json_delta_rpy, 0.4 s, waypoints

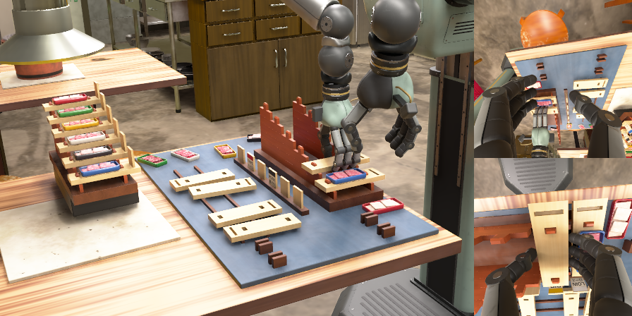R 351 89 85, 0 1 -100, 1 100 1, 50, tips 0 -35 145, 23 33 146, 0 33 146, -23 33 146. L 452 386 233, -6 -25 -97, 97 -23 0, 53, tips 0 36 144, 23 -34 146, 0 -34 146, -23 -34 146. Base. Camera 1080 1266 616, -36 -87 -35, -92 40 -5

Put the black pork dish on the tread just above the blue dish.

{"right": {"position": {"x": 1.2, "y": -6.0, "z": 25.4}, "rotation": {"roll": -0.1, "pitch": 0.1, "yaw": 2.5}, "grip": 0.42, "thumb": {"thumb_x": 0.0, "thumb_y": -1.4, "thumb_z": 0.0}, "index": {"index_x": 0.0, "index_y": 2.2, "index_z": 0.0}, "middle": {"middle_x": 0.0, "middle_y": 2.2, "middle_z": 0.0}, "ring": {"ring_x": 0.0, "ring_y": 2.2, "ring_z": 0.0}}, "left": {"position": {"x": 0.1, "y": -0.1, "z": 0.1}, "thumb": {"thumb_x": 0.0, "thumb_y": 0.4, "thumb_z": 0.0}, "index": {"index_x": 0.0, "index_y": -0.3, "index_z": 0.0}, "middle": {"middle_x": 0.0, "middle_y": -0.3, "middle_z": 0.0}, "ring": {"ring_x": 0.0, "ring_y": 0.4, "ring_z": 0.1}}, "base": {"forward": 0.1, "left": 0.1, "turn_left": 0.0}}
